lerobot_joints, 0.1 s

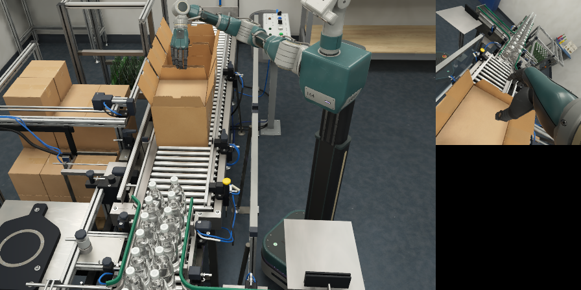R joints 112 115 -83 80 110 -105 -68, 220 -615 468, -4 -3 -100, 75 66 -5, 85, tips 15 -3 124, 21 96 126, 4 96 125, -13 97 122, -28 97 106. Torso joints 834. Base. Camera 1335 716 1436, -53 -55 -65, -70 72 -3
{"j1.pos": 112.4, "j2.pos": 114.9, "j3.pos": -83.2, "j4.pos": 79.8, "j5.pos": 109.5, "j6.pos": -104.8, "j7.pos": -68.1, "grip.pos": 88, "thumb_x.pos": 14.9, "thumb_y.pos": -3.3, "thumb_z.pos": 124.3, "index_x.pos": 21.0, "index_y.pos": 96.4, "index_z.pos": 125.6, "middle_x.pos": 3.8, "middle_y.pos": 96.3, "middle_z.pos": 125.0, "ring_x.pos": -12.5, "ring_y.pos": 97.4, "ring_z.pos": 121.9, "little_x.pos": -28.0, "little_y.pos": 97.4, "little_z.pos": 106.0, "t1.pos": 834.2, "forward.pos": 0.0, "left.pos": 0.0, "turn_left.pos": 0.0}

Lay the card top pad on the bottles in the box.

{"done": true}
